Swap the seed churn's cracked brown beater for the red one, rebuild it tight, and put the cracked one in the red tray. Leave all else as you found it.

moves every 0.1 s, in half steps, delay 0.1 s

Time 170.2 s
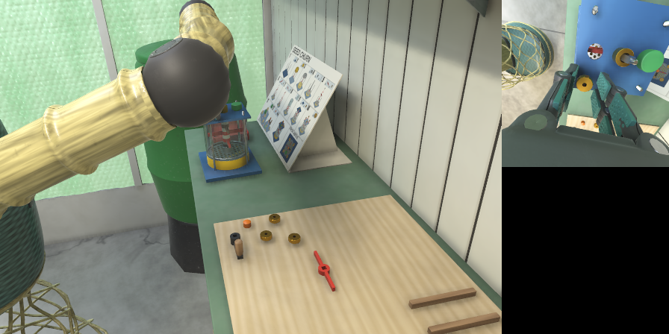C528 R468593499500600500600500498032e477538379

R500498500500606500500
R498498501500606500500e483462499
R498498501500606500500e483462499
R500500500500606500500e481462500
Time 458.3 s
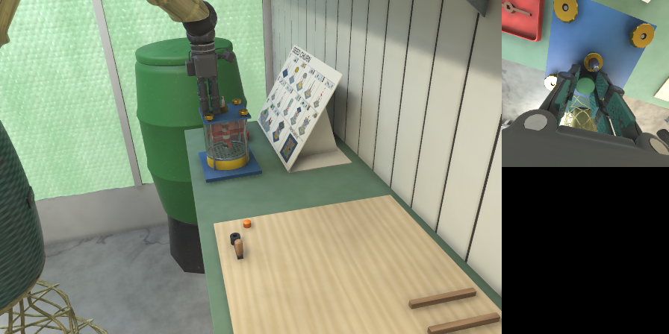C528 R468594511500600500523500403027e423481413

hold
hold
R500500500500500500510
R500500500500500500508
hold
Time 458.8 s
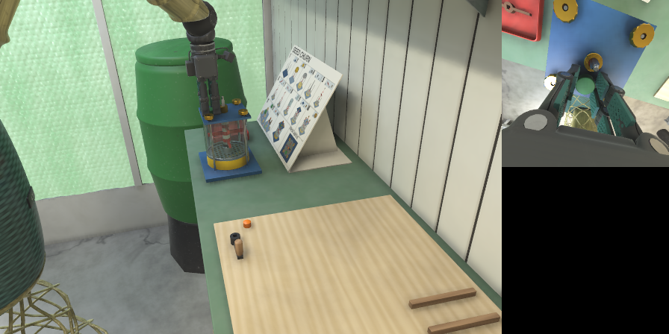C528 R468594510501600500523500403036e422481413

hold
R498488501
R498470501
R499448496e494490481
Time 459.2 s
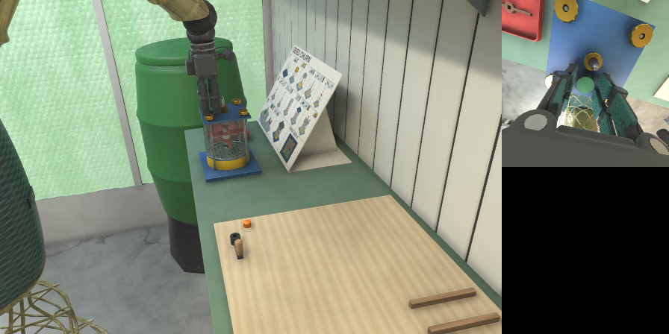C528 R467592511500600500523500403035e422481413

R501432491
R505440471500492500500
R511464444498478501500
R518486414498464501500
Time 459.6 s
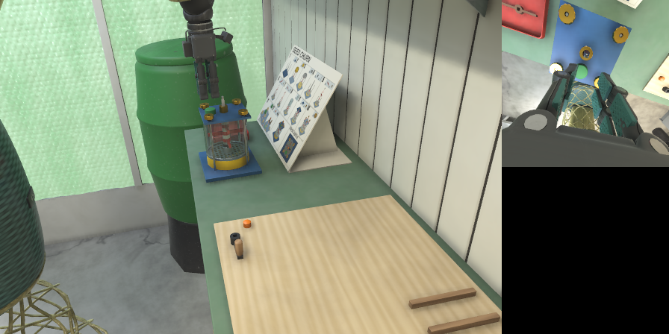C528 R468580504501600500530500405035e421477403

R522498394500454500500e534502388
R523504385500450500500e539508376
R522512383500450500500e536516379
R522526387498450501500e534522386
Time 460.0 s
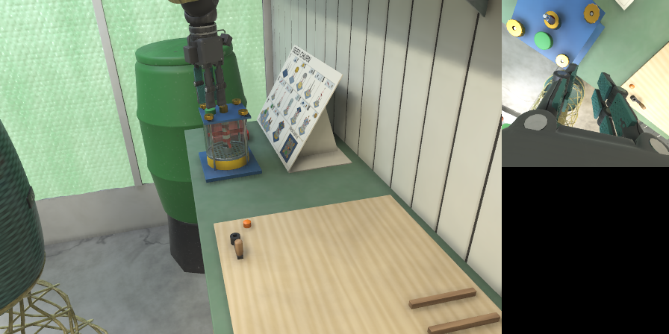C528 R473580483501600501558500418035e426477384

R521540390498450501500e536530391
R522550394498450501500e535536396
R520558396498450501500e534544400
R519560399497450499500e531548403
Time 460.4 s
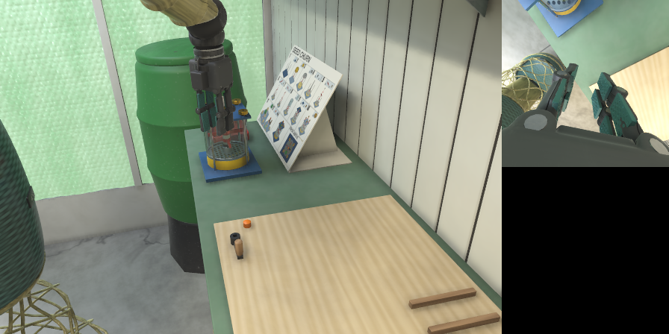C528 R477589460500600501584500445035e433484359

R518562401497450499500e527550405
R518562401500450500500e523554404
R520562401500450500500e519558403
R519562403498452501500e515562406
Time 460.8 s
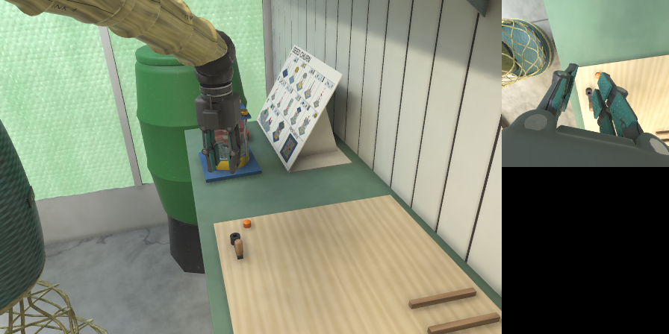C528 R481602438500600501598500480035e439495338

R517564406497452499500e511564412
R513562426497458499500e511556431
R508558455499466498500
R504548480498478501500
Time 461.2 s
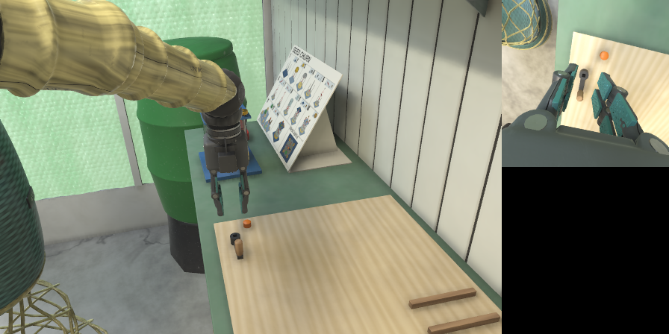C528 R484616420500600501599500514035e442509319

R501530496498488501500
R500512500499494498500
R500504500
hold
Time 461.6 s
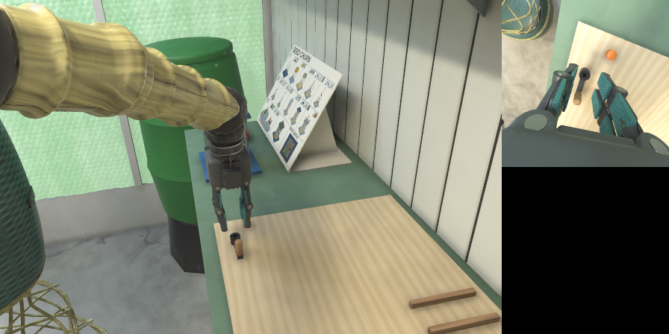C528 R485622419500600500597500523035e444512317

hold
hold
R497518499
R499536498
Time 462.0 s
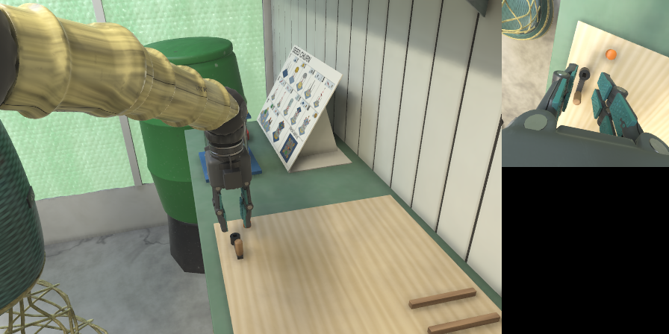C528 R485623418501600500597499522035e444513317

R500548500500502500500
R501548502e520518510
R498536501
R500520500
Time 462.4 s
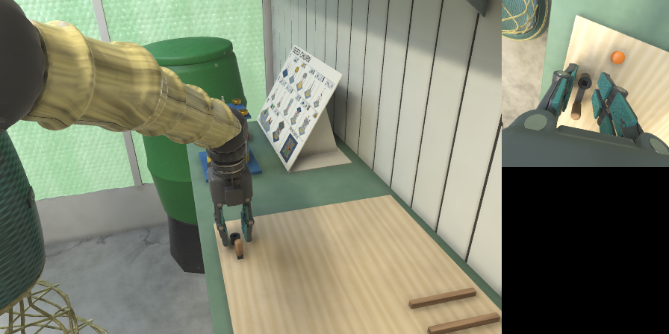C528 R485632418500600500598500522035e448515319

R500506500500500500500
hold
hold
R500500500500500500465
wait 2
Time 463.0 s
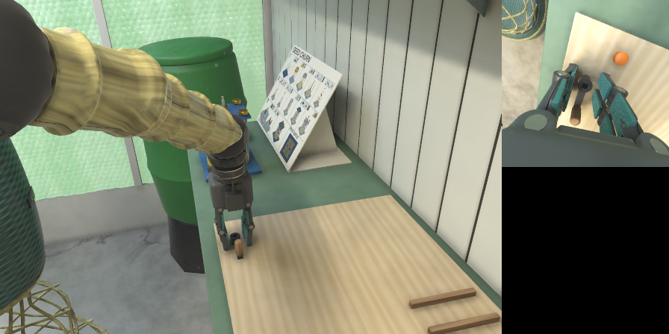C528 R485634418500600500598500522035e449516320

hold
hold
hold
hold
hold
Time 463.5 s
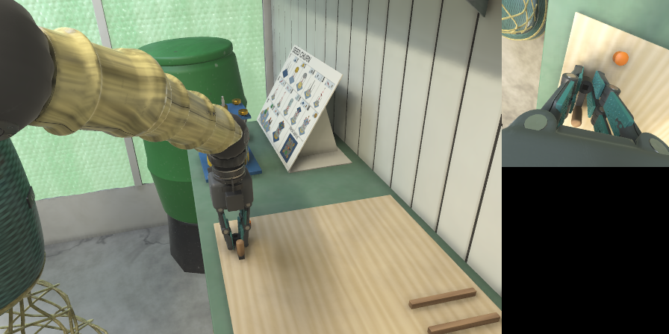C528 R485634418500600500598500522018e449516320

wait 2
R499482503
R499458503
R498428513
R497408528e478470503
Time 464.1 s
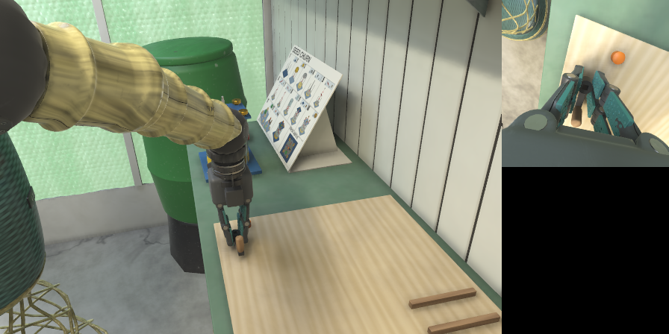C528 R485630418500600500598500522018e447514319

R493408555e489466529
R492420577e499462555
R492428591e504460570
R491430594
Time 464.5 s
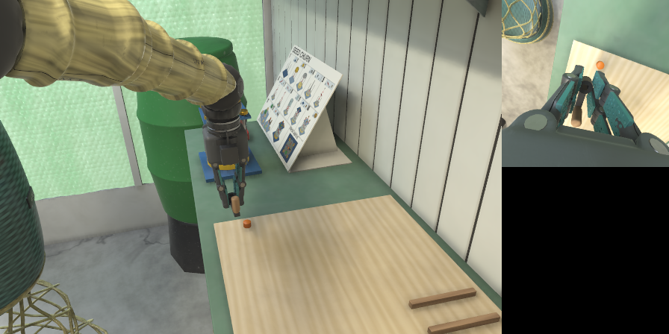C528 R484611429500600500598500522018e444507325

R490430592
R490430592503498501500
R491430594e502474571
R491432594e501476573
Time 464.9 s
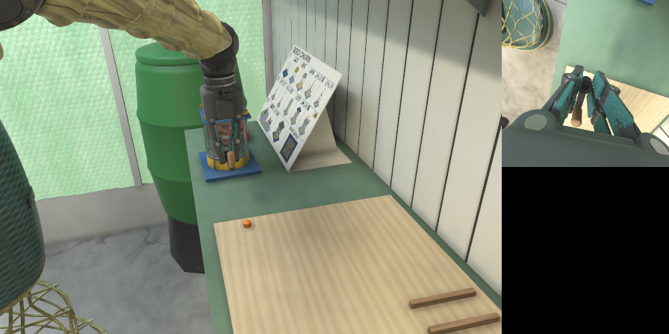C528 R482594451500600500597500522018e444497345

R490436596500500500500e499476580
R488444599e499480585
R488456605e500484590
R490470609e504490596
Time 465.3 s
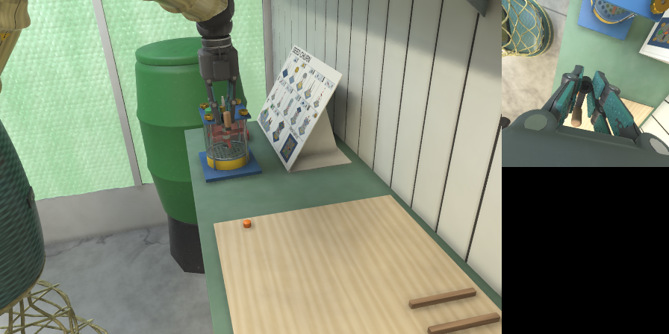C528 R480581472500600500597500522018e444492364

R489484613e506496601
R490494615502498499500e505504604
R490500611e502508602
R490502602e502512594
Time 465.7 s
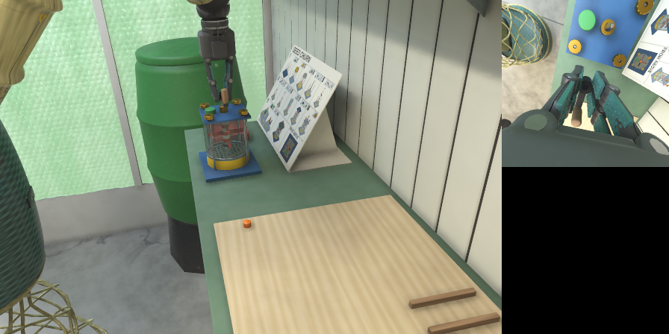C528 R478578494500600500597500523018e445492381

R491506581e502512575
R494512557e502512552
R497514528
R501512508
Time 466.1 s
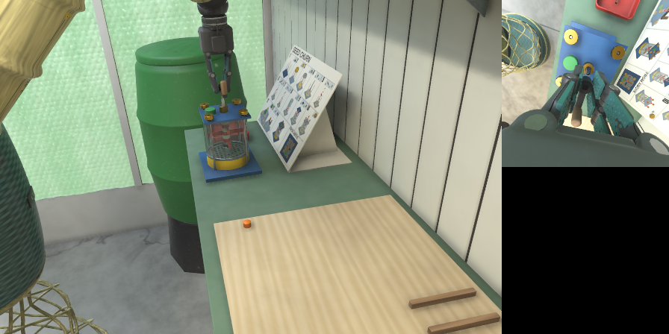C528 R476579512500600500597500523018e446495399

R500508500
hold
hold
hold
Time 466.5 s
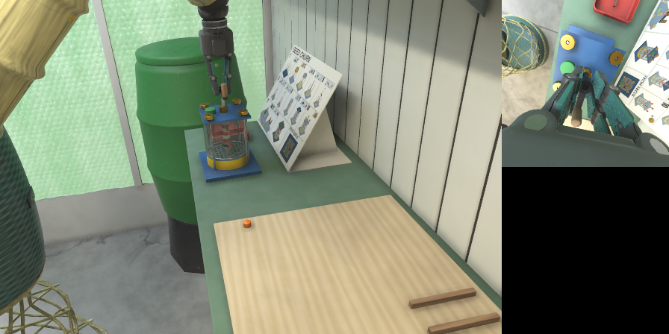C528 R476581513500600501597500523018e446495399

hold
R502502499
R502506499
R500508500498500501500
R500510500
R500510500
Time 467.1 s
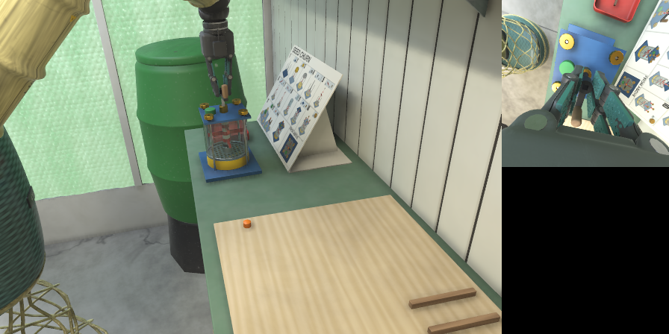C528 R476582513500600500597500523018e446496399

R500510500
R500510500
R500510500
R500510500
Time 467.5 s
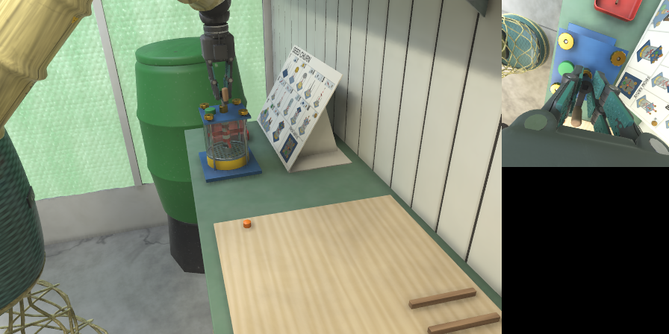C528 R477584513500600500597500523018e447497400

R500508500
hold
hold
hold
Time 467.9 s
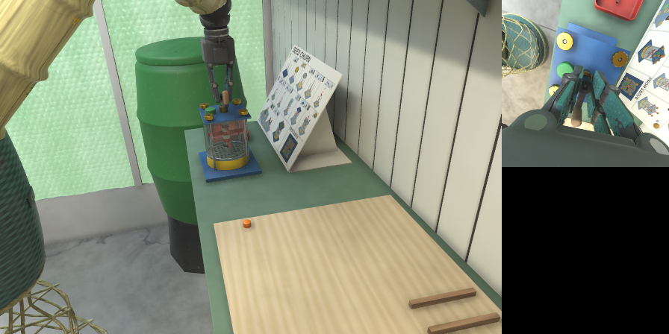C528 R477586513500600500597500523018e447497400

R498508501
R498516501
R500518500
R500512500
hold
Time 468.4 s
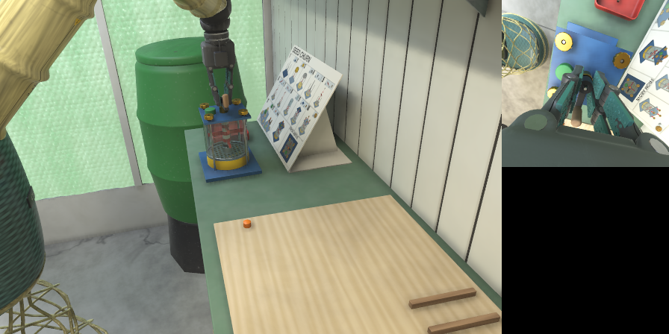C528 R477589513500600500597500523018e448497401

hold
hold
R500500500500500500517
hold
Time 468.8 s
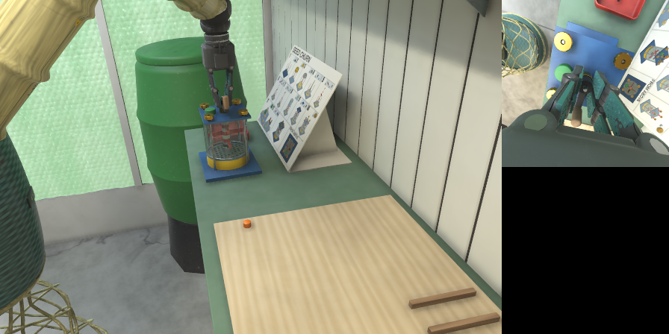C528 R476589513500600500597500523018e448498401

hold
hold
R498490501
R498472501
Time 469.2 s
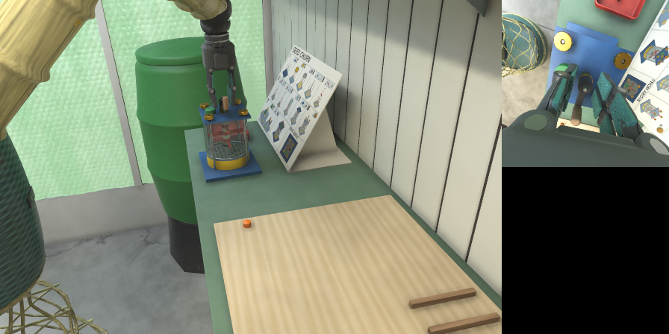C528 R477589513500600500597500523035e448498401

R499452498e492490490
R501440496e491488484
R506448479e491486473
R507470451e496486451
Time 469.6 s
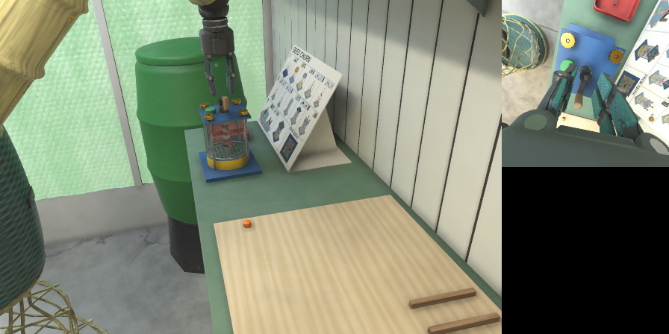C528 R477579512500600500597500523035e446495399

R512488422e501488426
R519496399e501490407
R522504389e502496398
R522510387e502500396
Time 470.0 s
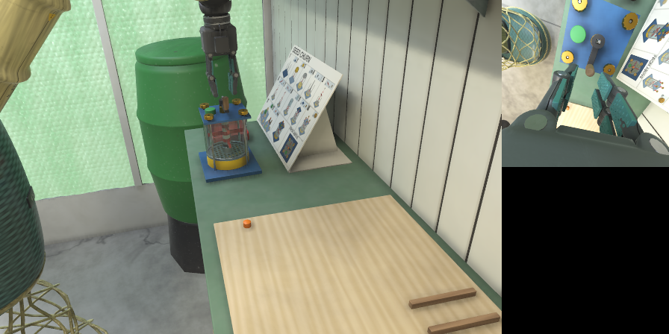C528 R480576494500600500597500523035e446493384

R519522391e501506401
R520540394e503514408
R518558401e507520418
R517570410e510524427
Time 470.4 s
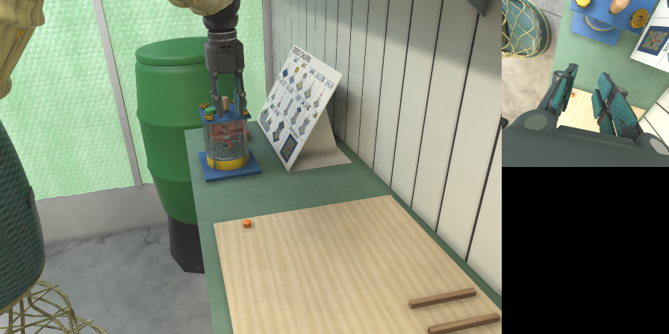C528 R484583471500600500597500523035e446494362

R515576417e512528435
R515580419e511530437
R515582419e510532440
R515580419e510532440
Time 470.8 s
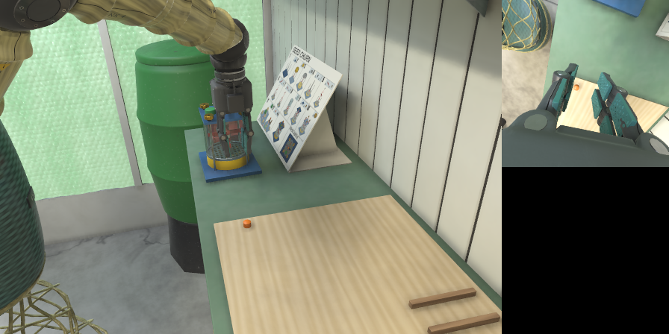C528 R487600452500600500597500523035e448500347

R514578422499500498500e508534442
R513580426e508534449
R508576442e511532465
R506564466
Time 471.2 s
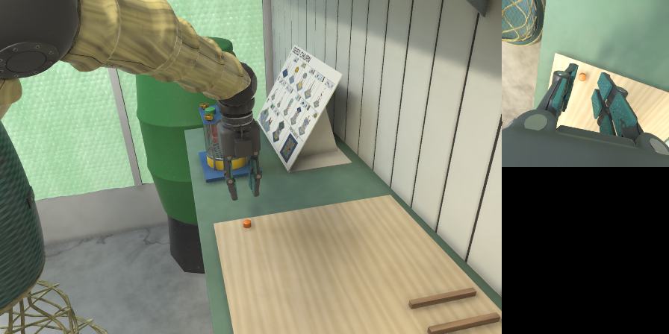C528 R490617436500600500597500523035e450508335

R502546487
R501528497
R500514500
hold
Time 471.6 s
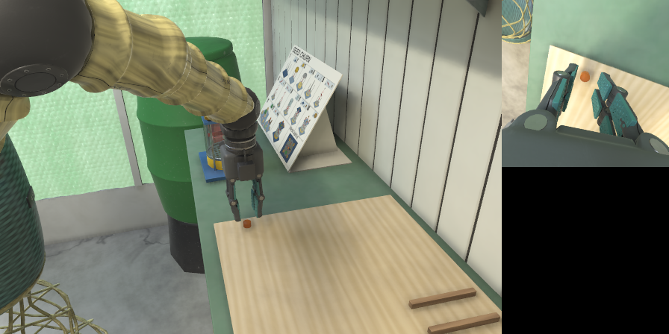C528 R491626433500600500597500523035e453512333

R498500501
hold
hold
R500512500
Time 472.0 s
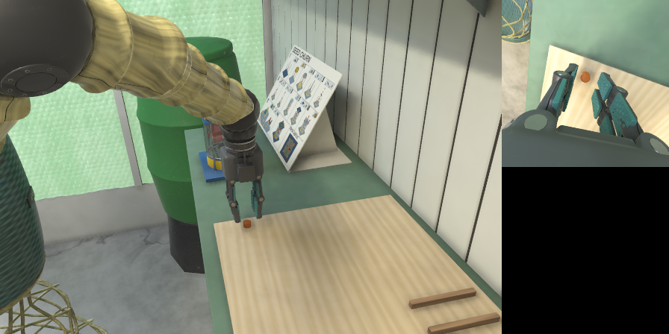C528 R490627433500600500597500523035e453512333

R500524500
R498530501
R498526501
R500520500e509512503
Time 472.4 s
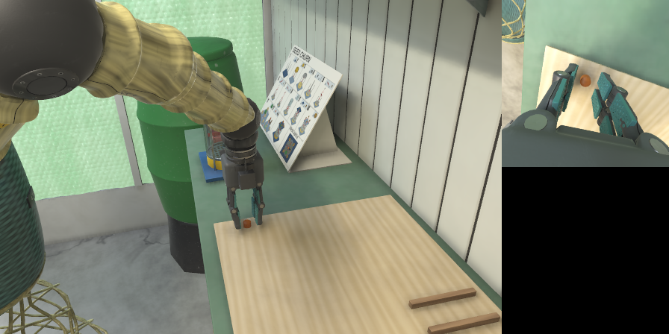C528 R490632433500600500597500523035e454513335

R500514500
hold
hold
R499498503500500500465
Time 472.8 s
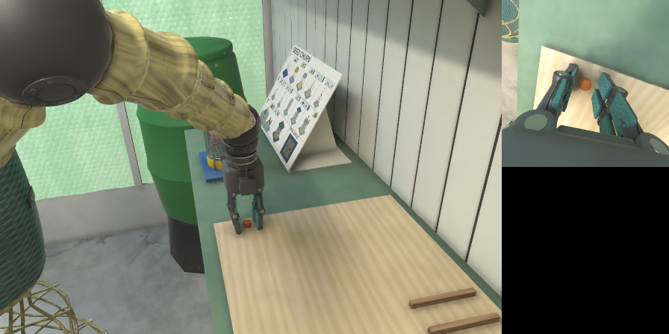C528 R490634432500600500597500523035e456514335

hold
R500500500
hold
hold
